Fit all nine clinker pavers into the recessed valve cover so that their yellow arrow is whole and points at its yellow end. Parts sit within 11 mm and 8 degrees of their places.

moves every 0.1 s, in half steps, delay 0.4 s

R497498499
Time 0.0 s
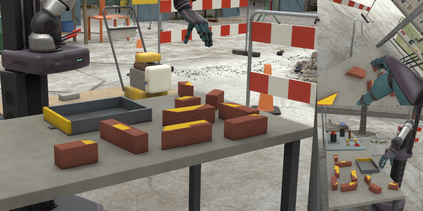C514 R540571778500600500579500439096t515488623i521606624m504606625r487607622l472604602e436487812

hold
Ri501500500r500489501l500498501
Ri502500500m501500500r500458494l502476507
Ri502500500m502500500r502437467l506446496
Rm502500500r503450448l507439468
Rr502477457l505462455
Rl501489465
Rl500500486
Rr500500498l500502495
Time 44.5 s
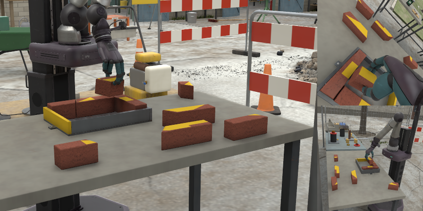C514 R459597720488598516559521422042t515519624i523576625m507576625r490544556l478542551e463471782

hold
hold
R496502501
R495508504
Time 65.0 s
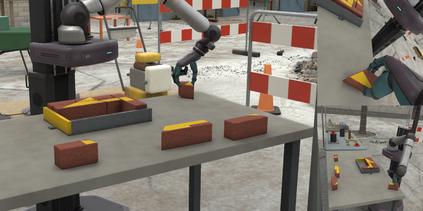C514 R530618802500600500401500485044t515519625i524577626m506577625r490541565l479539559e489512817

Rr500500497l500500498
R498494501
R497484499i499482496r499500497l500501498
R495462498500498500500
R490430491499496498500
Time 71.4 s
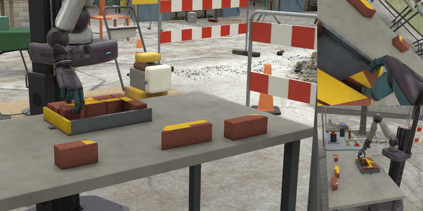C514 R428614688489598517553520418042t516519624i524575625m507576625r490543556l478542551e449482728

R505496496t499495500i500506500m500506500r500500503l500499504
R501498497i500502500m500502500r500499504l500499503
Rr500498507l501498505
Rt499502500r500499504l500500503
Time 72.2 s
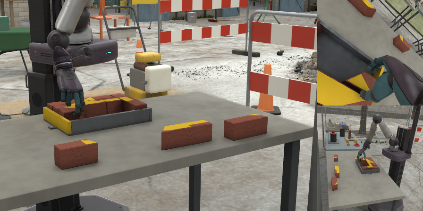C514 R428616687489598517553520418057t515509625i524581625m507581625r490542560l478540554e450483727

R499478503r500499501l500500501
R498466501r500499501
R509456496497500499500t500497500i500503500m499503500r500499502
R526448490l501499501
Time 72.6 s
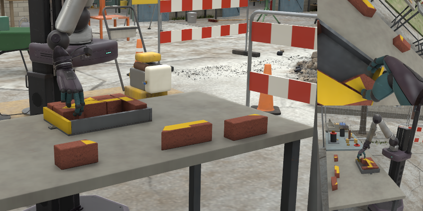C514 R428615687489598517553520418053t515513624i524580625m507581625r490541564l478540558e450483727

R558448478497500497500
R592458462495502498500
R624472450494502496500
R641486443493502494500
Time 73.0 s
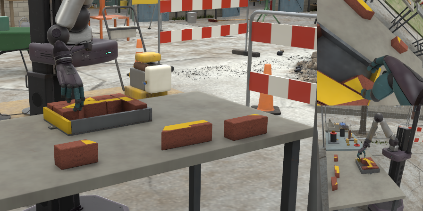C514 R429610686489598516553520418055t515512625i524582625m506582625r490540566l478540559e448480730

R648492440492502495500
R650496439492502495500
R650498439492504495500
R650498439492504495500
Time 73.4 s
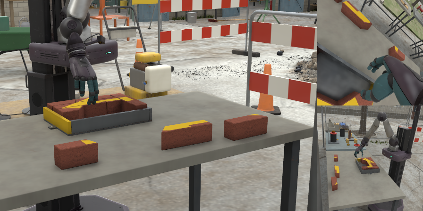C514 R444604680490599514553517417058t515510624i524583625m506584625r490540566l479539559e451476738

R650498439491504493500
R652498439491502493500
R650498438491502493500
R650500438492502495500
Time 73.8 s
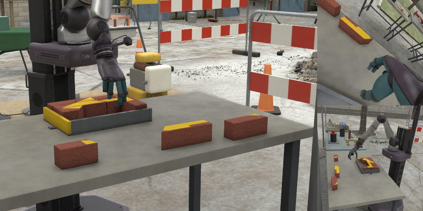C514 R469603669493599510552512416058t515510624i524583625m506584625r490540566l479539559e459479740

R650512439492502495500
R648530440492504495500
R630544447492504495500
R600546459
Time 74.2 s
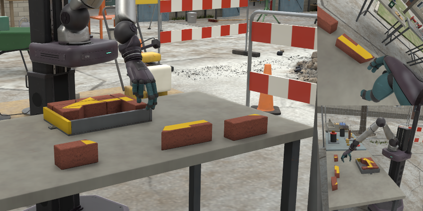C514 R494604659496600506551507414058t515510624i524583625m506584625r490540566l479539559e471487741

R565536475
R531520486497500497500
hold
hold
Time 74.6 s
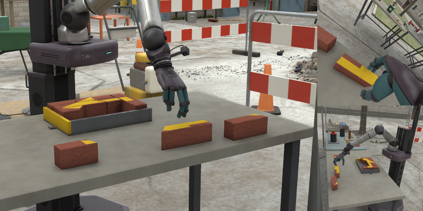C514 R517608649498600502550502414058t515510624i524583625m506584625r490540566l479539559e485504742

hold
hold
hold
R496498500
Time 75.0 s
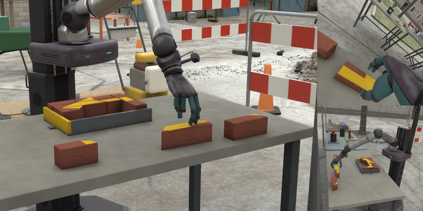C514 R523612646500600500550500413058t515510624i524583625m506584625r490540566l479539559e489512741

R495498498
hold
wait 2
R498510501
R498520501
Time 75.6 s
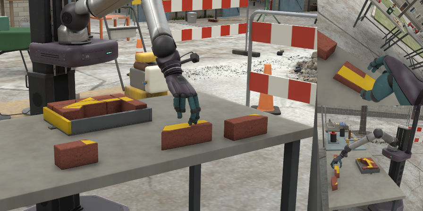C514 R523612646500600500550500413058t515510624i524583625m506584625r490540566l479539559e489512741

R498532501
R498534501
R498526501
R498516501t500506500i500494500m500494500
